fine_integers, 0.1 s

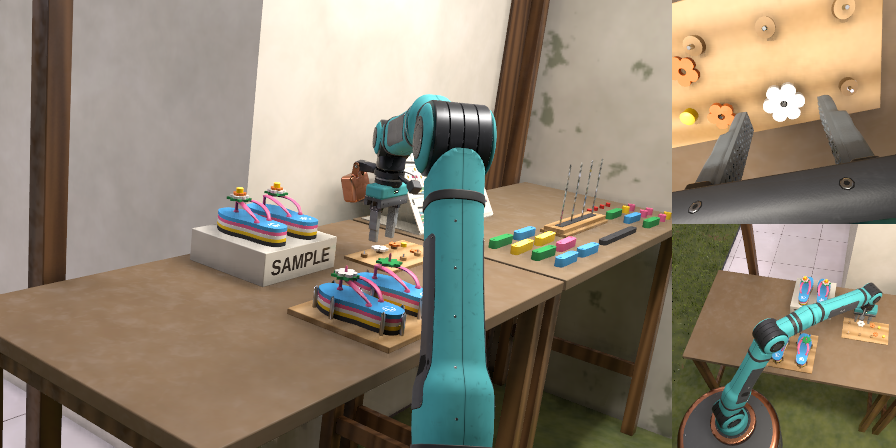R 798 -394 53, 0 0 -100, -33 94 0, 57. Camera -636 732 526, 80 -55 -25, -54 -83 11
79778,-39375,5296,-5287,30961,-6,5680

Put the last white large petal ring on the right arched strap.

79870,-39460,3421,-5286,30959,-7,5679
